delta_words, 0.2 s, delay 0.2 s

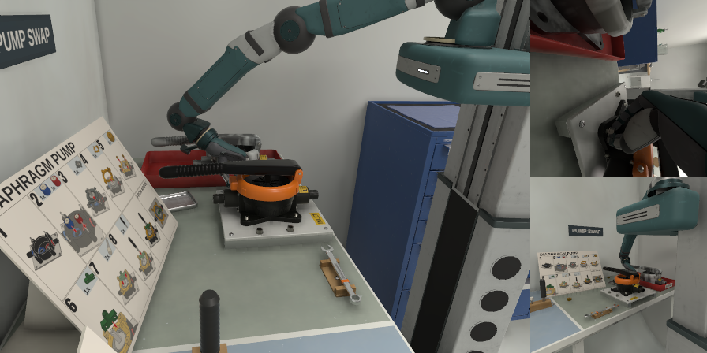R -50 418 904, 27 79 -56, 92 -3 40, 2, tips 13 34 124, 16 58 124, 7 44 67. Base. Camera 478, 2 39 92, 100 -4 0

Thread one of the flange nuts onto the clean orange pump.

R right 1 up 10 close 2t502511497i501493498m500501497 B500500500
